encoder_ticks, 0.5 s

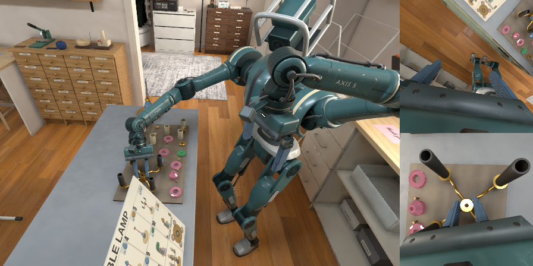R joints 73 4 -77 38 -87 66 -55, 623 5 44, 6 46 -89, 99 -15 0, 29. L joints -8 129 29 100 131 -97 26, 370 348 401, 0 0 -100, 0 -100 0, 110. Torso joints 444. Base. Camera 688 653 763, -34 -71 -62, -92 40 5
2877,2099,1166,2476,1061,2801,1422,29,1953,3518,2374,3184,3544,939,2342,110,444,0,0,2048

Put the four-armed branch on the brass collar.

2934,2209,1168,2654,1055,2844,1567,1,1954,3517,2374,3185,3544,939,2343,110,444,0,0,2048
